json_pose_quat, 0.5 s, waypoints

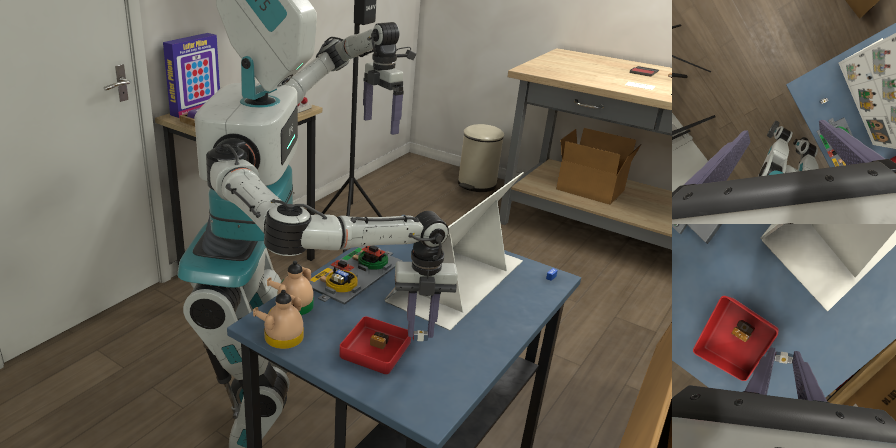R 518 -368 68, 1 0 -100, 99 10 1, 33. L 360 289 317, 0 0 -100, 64 -77 0, 128. Base. Camera 485 -1594 979, -12 87 -47, 99 14 2
{"right": {"position": [0.518, -0.368, 0.068], "rotation": [0.003, 0.669, 0.743, 0.002], "gripper": 0.033}, "left": {"position": [0.360, 0.289, 0.317], "rotation": [0.000, 0.940, 0.342, 0.000], "gripper": 0.128}, "base": [0.000, 0.000, 0.000]}

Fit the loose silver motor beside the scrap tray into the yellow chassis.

{"right": {"position": [0.401, -0.211, 0.084], "rotation": [0.002, 0.791, 0.612, -0.001], "gripper": 0.024}, "left": {"position": [0.359, 0.289, 0.317]}}
